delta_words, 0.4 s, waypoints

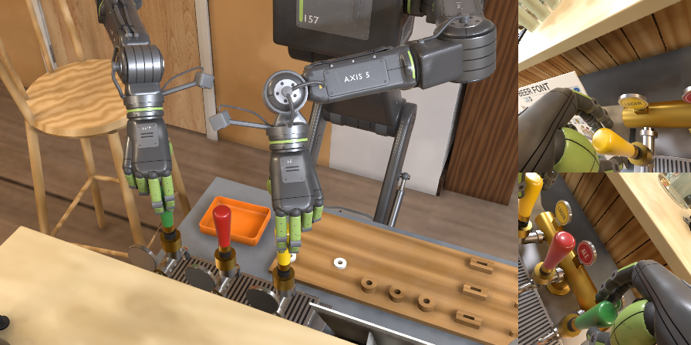R -175 735 803, 0 100 0, 13 0 -99, 32, tips 16 23 124, 24 70 125, 6 71 125, -10 41 59, -22 40 54. L 26 735 712, 0 100 0, -13 0 99, 35, tips 15 -22 124, 23 -72 126, 6 -71 125, -10 -40 63, -22 -40 57. Base. Camera 985, -1 65 76, 100 2 0

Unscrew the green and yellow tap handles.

R up 1 near 1 cw 40 open 2t499499501i500500501m501499500r500499506l501499505 L right 0 cw 40 close 1t500499500i500501500m500500500r500500503l500500501 B500500500
